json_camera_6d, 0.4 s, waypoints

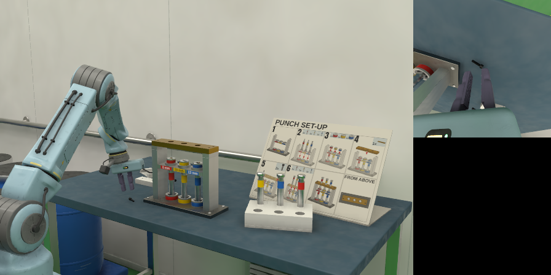R -277 168 1545, 18 98 13, -97 15 19, 18. Base. Camera 497, 0 -98 -18
{"arm": {"position": [-0.277, 0.168, 1.545], "rotation": [-0.163, 0.161, -0.973, -0.971, 0.151, 0.187], "gripper": 0.018}, "base": [0.000, 0.000, 0.000]}

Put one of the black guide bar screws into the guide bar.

{"arm": {"position": [-0.280, 0.168, 1.549], "rotation": [0.360, -0.265, -0.894, -0.846, 0.312, -0.433], "gripper": 0.025}, "base": [0.000, 0.000, 0.000]}
